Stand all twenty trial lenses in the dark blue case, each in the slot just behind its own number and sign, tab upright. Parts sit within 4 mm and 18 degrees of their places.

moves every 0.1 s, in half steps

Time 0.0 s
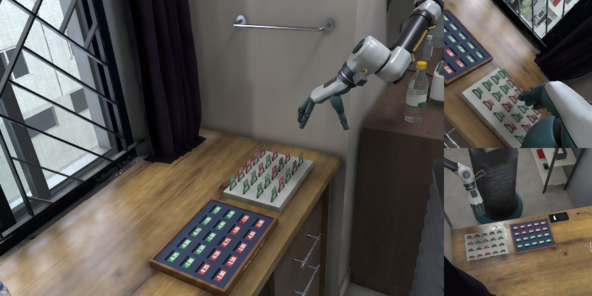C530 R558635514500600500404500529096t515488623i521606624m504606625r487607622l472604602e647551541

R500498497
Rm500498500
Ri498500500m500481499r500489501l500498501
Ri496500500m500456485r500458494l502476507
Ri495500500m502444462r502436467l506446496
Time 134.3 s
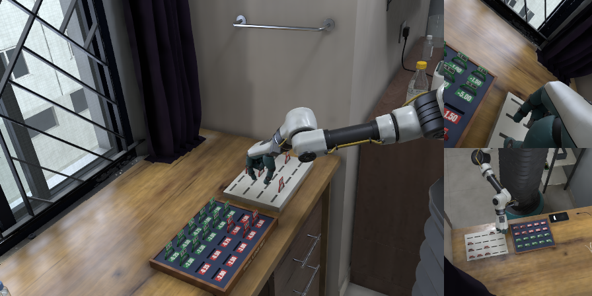C530 R514668506494600504418493557013t515527624i516566625m506543574r490540566l479539560e612606465

R583524570500510500500
R566528556
R543528537500504500500
R521518516
R506508503
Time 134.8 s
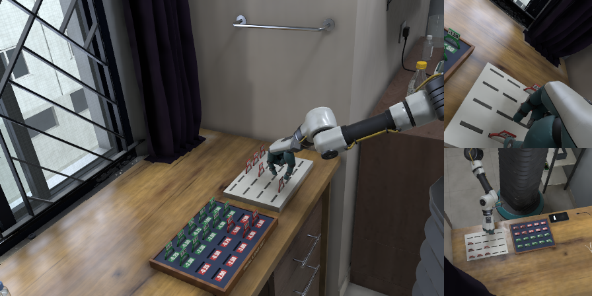C530 R528675518494600504421493561013t515527624i516566625m506543574r490540566l479539560e619599470

hold
hold
hold
R501518499t500505500i500495500
R501538499503500500500
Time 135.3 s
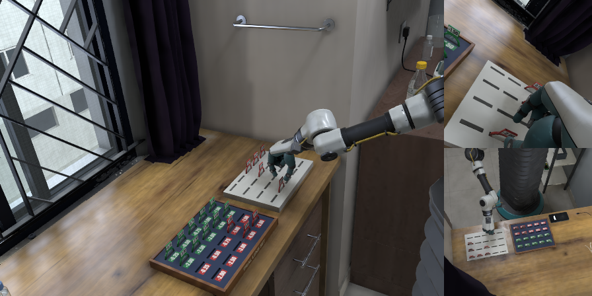C530 R528677518494600504421493561009t515529624i516564626m506544574r490540566l479539560e618601469

R500534497t500505500i500495500
Rt500505500i500495500
R499498499t500504500i500495500
Rt500504500i501495500
Rt500505500i501494500
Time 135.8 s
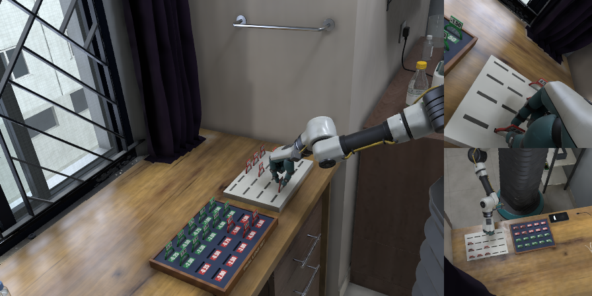C530 R528681518494600505421492561000t515536625i516557626m506544574r490540566l479539560e617605465

Rt500505500i501495500
Rt500505500i501495500
Rt500501499i500498499
Rt500505498i500494498m500500499r500500499l500500499
R500494497t500506497i500493497m500500497r500500497l500500497
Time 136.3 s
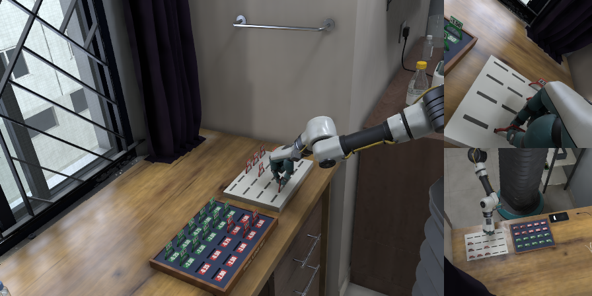C530 R528681518494600505421492561000t515539624i516553626m506544574r490540566l479539559e617605465

R500482497
R500466497t501506498i501494498m500500497r500500497
R500446497m500500497r500500497l500500498
R496434493m500500497l500501498
R487432477
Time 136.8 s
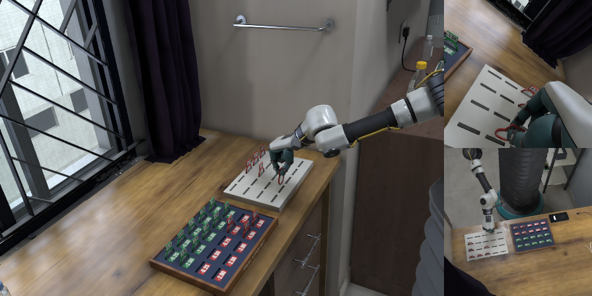C530 R528670518494600505421492561000t515539624i516553626m506544569r490540561l479540555e620597471

R475442455m500500497r500501498l500501498
R460460428
R445476409
R437488395
R435494393
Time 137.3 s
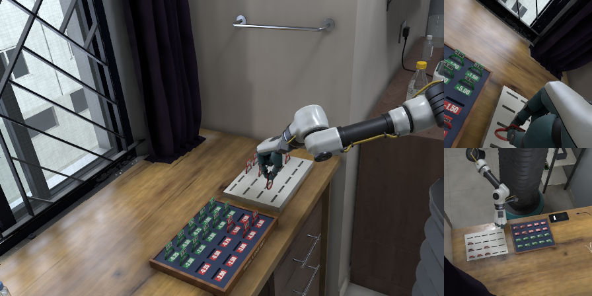C530 R518664501494600505421492561000t515539624i516553626m506544567r490541559l478540554e618602467

R435498393
R435498393
R435498393
R437498395
R438498393
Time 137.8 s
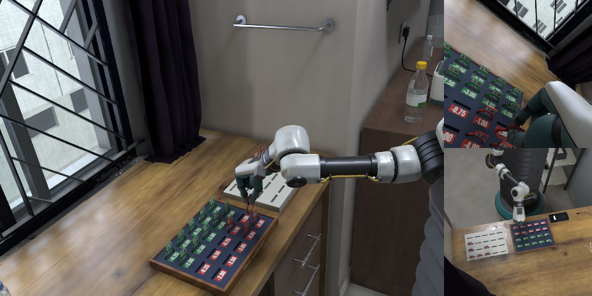C530 R501664473494600505421492561000t515539624i516553626m506544567r490541559l478540554e604622443

R438498393
R438498393
R437498395
R438502396
R441508399499500501500
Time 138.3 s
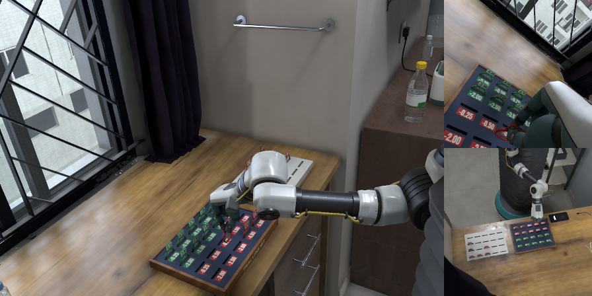C530 R485664448494600505421492561000t515539624i516553626m506544567r490541559l478540554e587627416

R450526415
R465540437
R480548464
R492542483
R500528494500500500500
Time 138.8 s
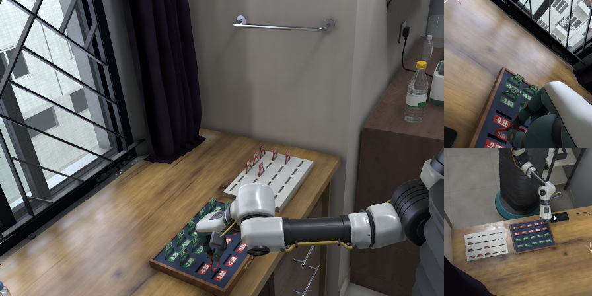C530 R479674436494600504421492561000t515539624i516553626m506544566r490541559l478540554e580626405

hold
R501498499
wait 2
R500500500
R499504501
R497508503
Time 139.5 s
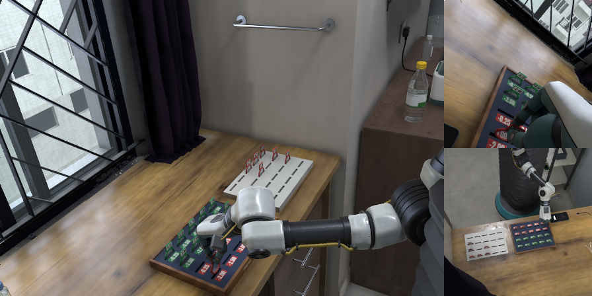C530 R479676437494600504421492561000t515539624i516553626m506544566r490541559l478540554e580626405

R496510501
R499512499501500501500
R504516496503500503500
R506518495503500506500
R504516496
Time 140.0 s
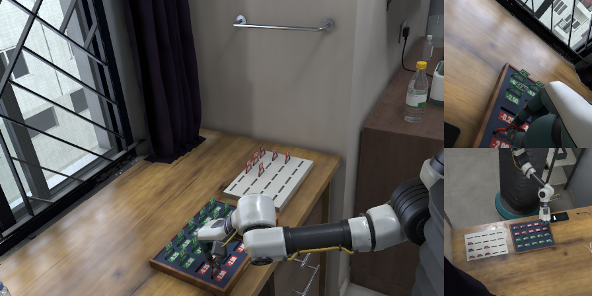C530 R478680437492600506421490561000t515539624i516553626m506544566r490541559l478540554e580626405

hold
R501500499
hold
R501498499
hold
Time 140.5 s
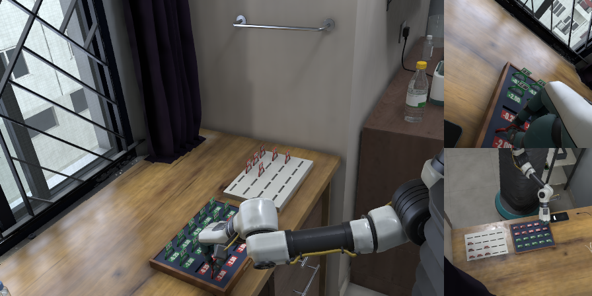C530 R478681437491599506421490561000t515539624i516553626m506544566r490541559l478540554e580626405

Rt500503499i500497499
Rt499500500i500499500
Rt500498500i500502500
Rt500496500i499504500
Rt501489500i499513500m500500502r500500502l500500501
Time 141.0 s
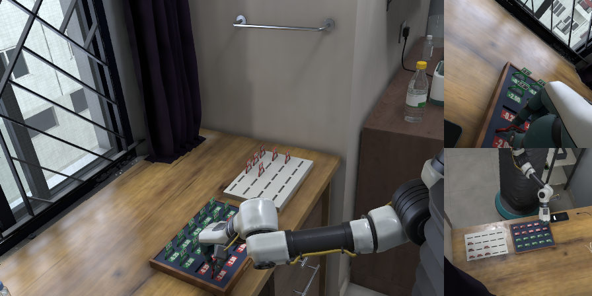C530 R478681437491599506421490561000t515536624i516556626m506544567r490541559l478540554e580626405

Ri499512499m500499503l500500503
Rt500493500m500498504
Ri500503500m500499504r500500502l500500503
Rm500500502
Rm500500502r500500502
R501482499m500501502r500500502l500500501
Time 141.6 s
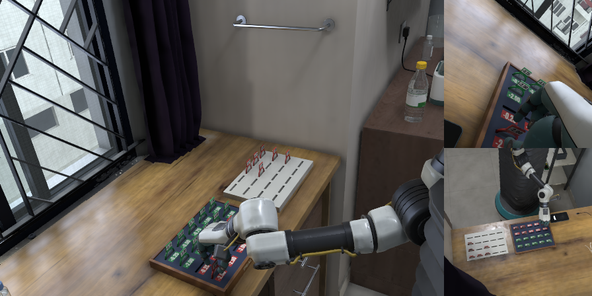C530 R478681437491599506421490561012t515527624i516567626m506542572r491541563l478540557e580626405

R501458499
R507442513r499500502
R514444536m500501501r500500502l501499502
R523458569
R531468594l501499501
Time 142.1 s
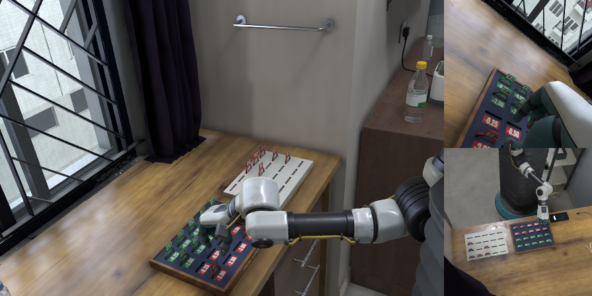C530 R481671443491599506421489561013t515527624i516567626m507543574r490541566l479540560e583627409

R536476609500500497500
R539482612
R538484613499500499500
R539488612
R538488613
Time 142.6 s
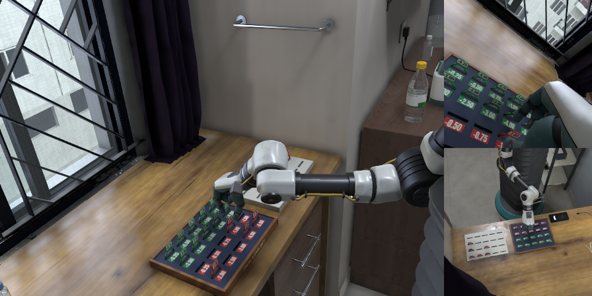C530 R489667471492600505421491561013t515527624i516566626m507544574r491541566l479539560e591624433

R539492612500500497500
R534492600
R526492574
R517492544
R506492519
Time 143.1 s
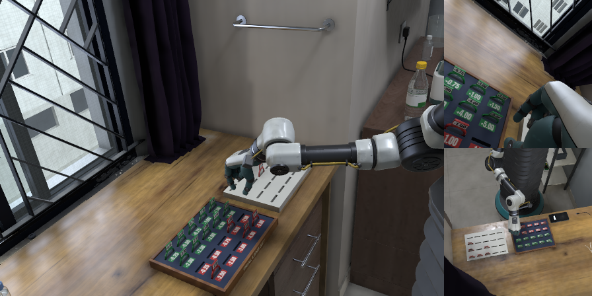C530 R497666492494600505421492561013t515527624i516566626m507544574r491541566l479539560e596617450

hold
R500496497
hold
hold
B498497502
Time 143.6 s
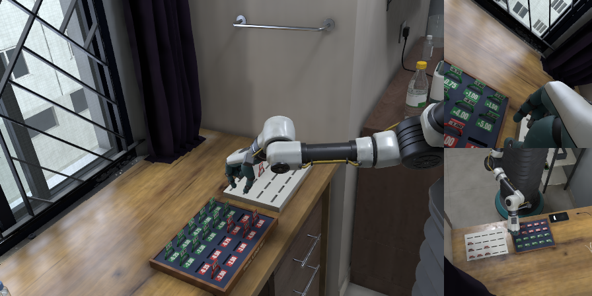C530 R497666493494600505421492561013t515527624i516566626m507544574r491541566l479539560e596617451

B494492506
B490486511
B487480514
B484474518
B481470521
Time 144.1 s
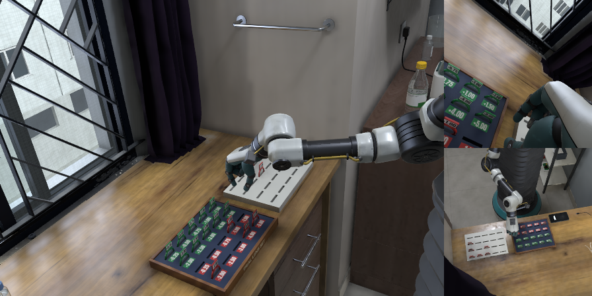C530 R497666496493600505419492558013t515527624i516566626m507544574r491541566l479539560e598616458

B479467524
B478465525
B477463526
B477464526
B478465525
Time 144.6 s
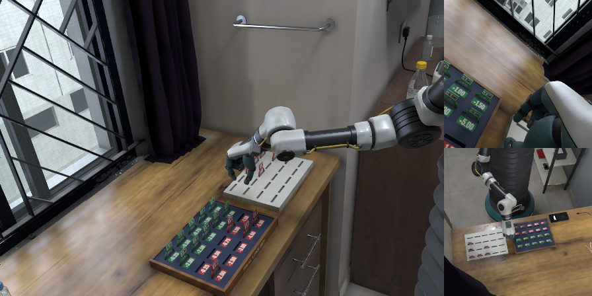C530 R498666503493600504414492550013t515527624i516566626m507544574r491541566l479539560e601617474

B479467524
B482471521
B484475518
B487480514
B491485511
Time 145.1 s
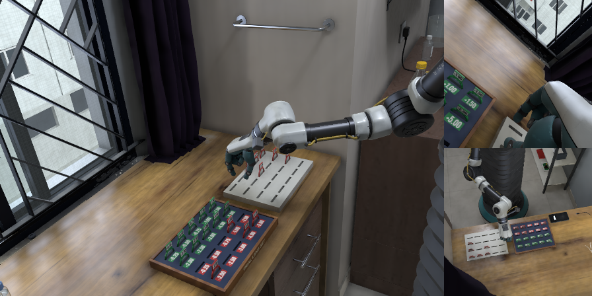C530 R497666509493600503410492544013t515527624i516566626m507544574r491541566l479539560e603617487

B495491507
hold
hold
hold
hold
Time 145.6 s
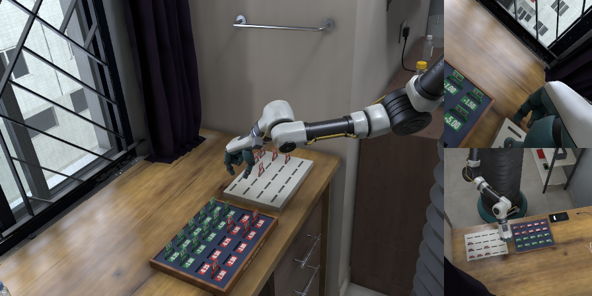C530 R497666509493600503410492543013t515527624i516566626m507544574r491541566l479539560e603617489

hold
hold
hold
hold
hold
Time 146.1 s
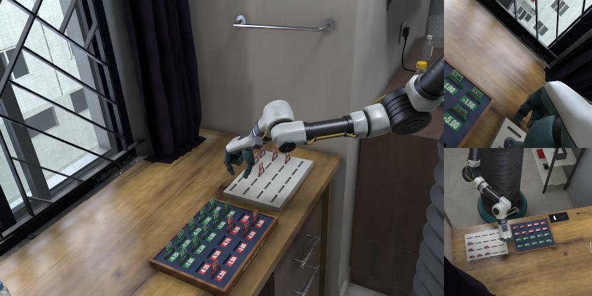C530 R497666510493600503410492543013t515527624i516566626m507544574r491541566l479539560e603617490

hold
R504498504
R522500535500508500500
R542504571500514500500
R555510591500518500500
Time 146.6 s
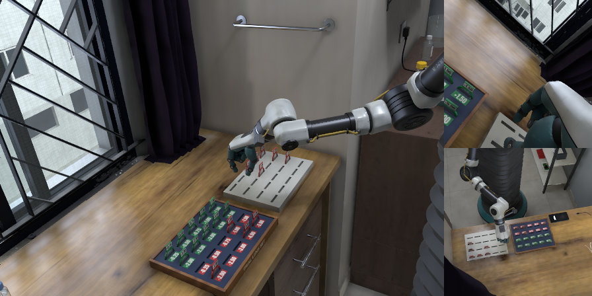C530 R500666516493600504412492547013t515527624i516566626m507544574r491541566l479539560e606614494

R556514595500518500500
R555518594500520500500
R552522591500518500500
R542528571500514500500
R528528548500510500500
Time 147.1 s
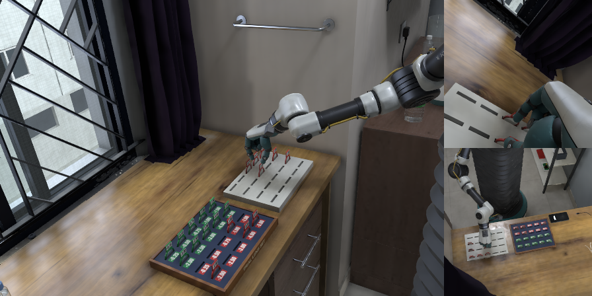C530 R513672539493600504420492559013t515527624i516566626m507544574r491541566l479539560e613607506

R515518522
hold
hold
hold
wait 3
R497498497
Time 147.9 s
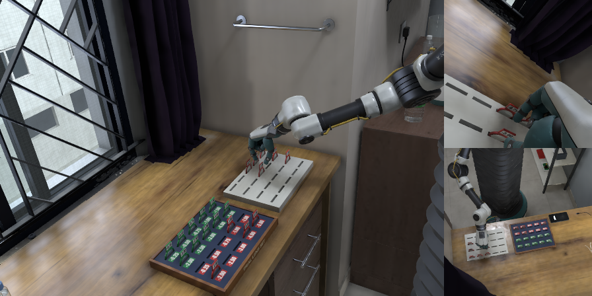C530 R515675542494600504421492561013t515527624i516566626m507544574r491541566l479539560e614607505

hold
hold
hold
R501520499t500504500i500495500
R503540500
R503536497t500504500i500494500
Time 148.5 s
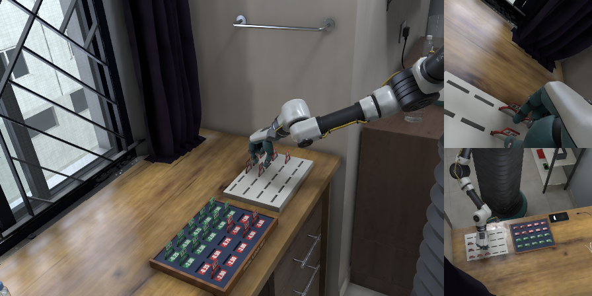C530 R515679542494600504421493561009t515530624i516563626m507544574r491541566l479539560e612609503

R500512497t500504500i500494500
Ri501494500
Rt500503500i501494500
Rt500504500i501494500
Ri501494499
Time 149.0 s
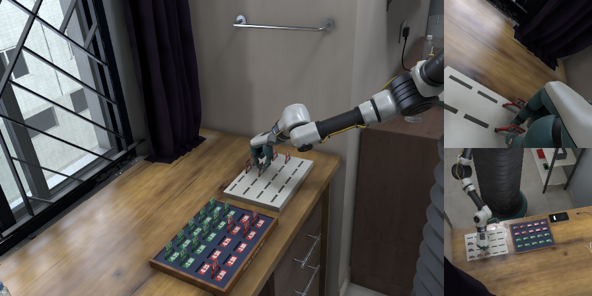C530 R515681541494600504421492561000t515535624i516555626m507544574r491541566l479539560e611610501

Rt500504500
Rt500504500
Rt500503499i500497499
R501494499t500505498i500493498m500500497r499500497l500500498
R500482497i501493498
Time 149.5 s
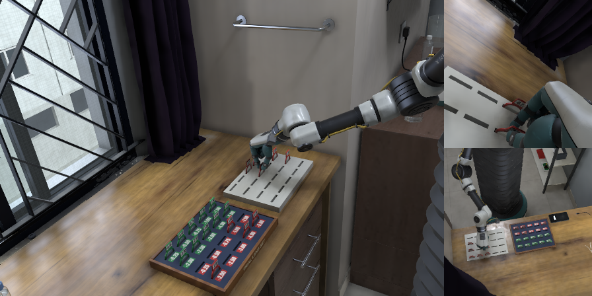C530 R515681542494600504421492561000t515537624i516552626m507544573r490541565l479539559e611610501

R500468497i501493498m500500497l500500497
R500446497m500500497r500500497
R500432492m500500497l501500498
R495430474t501506498m500500497r500500497l501501498
R489442453
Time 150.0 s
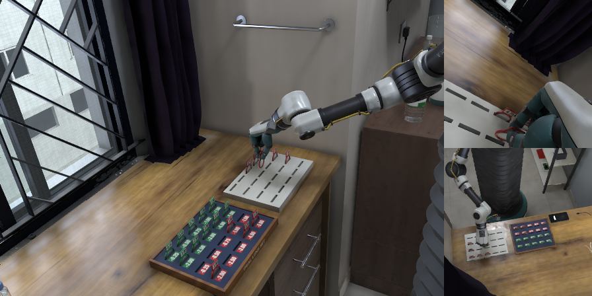C530 R514669540493600504421492561000t515536624i517551625m507544568r490540561l479540556e615604509

R480460426
R475476406i501495498m500500499r500501499l500501499
R472490394
R471494393
R472498394
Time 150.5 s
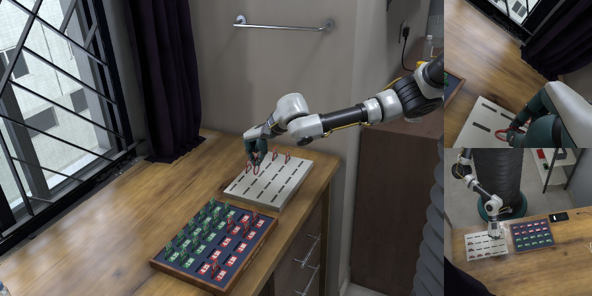C530 R509664519493600505421492561000t515537624i517551625m507544567r490541560l479541554e613613498

R472498394
R472498394
R471496396
R472498394
R472498394
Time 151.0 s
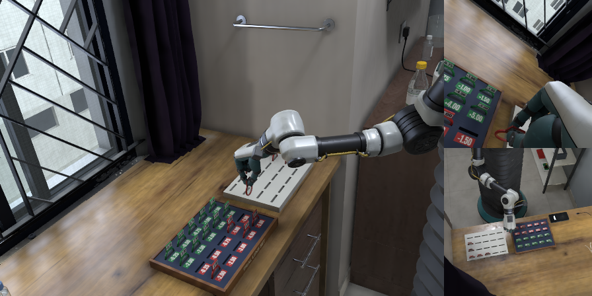C530 R502664493494600504421492561000t515537624i517551625m507544567r490541560l479541554e605624475

R472498394
R474496396
R474500396
R475508397
R477526412
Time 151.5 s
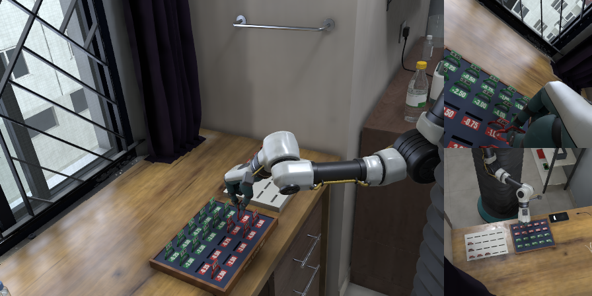C530 R495664468494600504421492561000t515537624i517551625m507544567r490541560l479541554e598626451

R484542433
R490548460
R496542481
R500526494
hold
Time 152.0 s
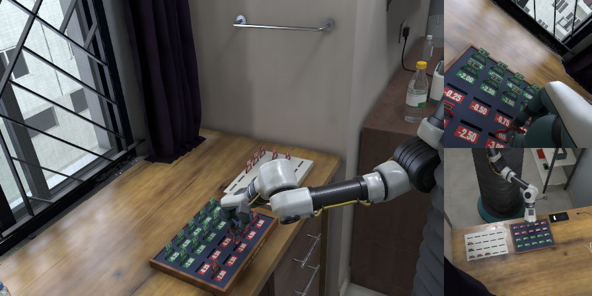C530 R492675459494600504421492561000t515537624i517551625m507544567r490541560l479541554e595625443

hold
hold
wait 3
R503496500
hold
hold
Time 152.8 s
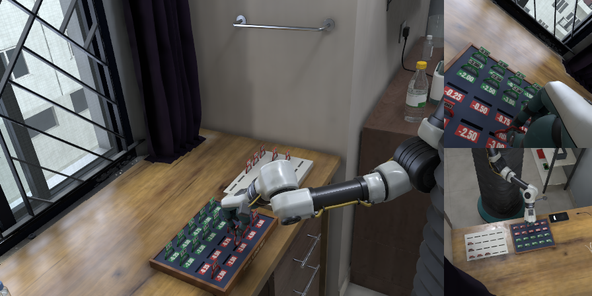C530 R493675459494600504421492561000t515537624i517551625m507544567r490541560l479541554e596625443

hold
R497498500
R496502501
R496504501
R499506501
R497506500
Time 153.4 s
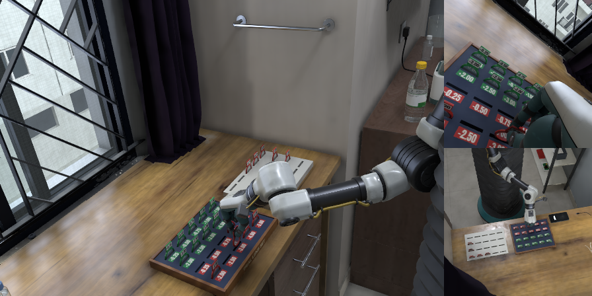C530 R491676459494600504421492561000t515537624i517551625m507544567r490541560l479541554e595625444

R499508499
R501512499
R503516497
R504516499
R501514499
